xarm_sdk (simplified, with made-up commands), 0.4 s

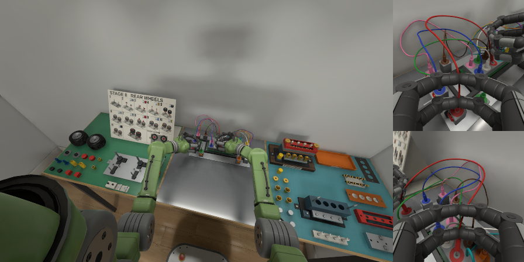R 672 7 954, 61 70 -37, 76 -65 3, 0, tips 18 -5 132, 18 6 131, -18 7 132, -18 -6 132. L 628 129 946, 69 -56 -47, -63 -78 0, 0, tips 19 5 132, 18 -5 132, -18 -6 132, -18 6 133. Base. Camera 110 17 1630, 65 14 -75, 21 -98 0
right.set_servo_cartesian([671.7, 7.4, 953.7, 175.3, -68.2, 54.0])
right.set_gripper_position(0)
right.move_thumb(18.5, -5.0, 131.6)
right.move_index(18.4, 6.1, 131.3)
right.move_middle(-18.4, 6.7, 131.7)
right.move_ring(-18.4, -5.8, 132.1)
left.set_servo_cartesian([627.6, 128.6, 945.7, -179.6, -62.1, -39.5])
left.set_gripper_position(0)
left.move_thumb(18.6, 5.4, 132.4)
left.move_index(18.4, -5.4, 131.9)
left.move_middle(-18.4, -6.0, 131.5)
left.move_ring(-18.4, 5.8, 132.7)
base.move(0.0, 0.0, 0.0)

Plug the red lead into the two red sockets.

right.set_servo_cartesian([659.3, 0.3, 939.2, 176.7, -67.9, 52.7])
right.move_thumb(18.5, 0.4, 128.1)
right.move_index(18.4, -1.4, 126.9)
right.move_middle(-18.4, -1.5, 126.9)
right.move_ring(-18.4, 2.2, 127.1)
left.set_servo_cartesian([627.5, 128.5, 945.3, -179.6, -62.1, -39.5])
left.move_thumb(18.6, -6.6, 123.4)
left.move_index(18.4, 12.4, 119.9)
left.move_middle(-18.4, 12.1, 119.8)
left.move_ring(-18.4, -13.2, 119.2)
base.move(-0.2, -0.1, 0.0)
